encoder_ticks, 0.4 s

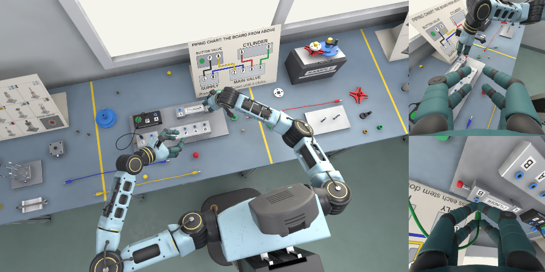R joints 66 4 -62 71 47 -82 -64, 591 55 120, 36 21 -91, -51 86 0, 0, tips 19 -4 131, 19 7 132, -19 11 132, -19 -6 131. L joints 54 108 -48 130 145 -48 36, 401 235 289, 38 -74 -56, -89 -45 0, 18, tips 19 17 131, 19 -17 131, -19 -17 131, -19 17 131. Torso joints 670. Base. Camera 111 201 1302, 27 -6 -96, -22 -98 0
2798,2091,1345,2857,2580,1110,1318,0,19,-4,131,19,7,132,-19,11,132,-19,-6,131,2666,3274,1503,3526,3694,1501,2456,18,19,17,131,19,-17,131,-19,-17,131,-19,17,131,670,0,0,2048

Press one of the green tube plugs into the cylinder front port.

2771,2101,1334,2857,2564,1145,1316,0,19,4,127,19,-7,125,-19,-3,125,-19,6,125,2666,3275,1503,3526,3694,1501,2456,18,19,17,131,19,-16,131,-19,-17,131,-19,17,131,671,0,0,2048
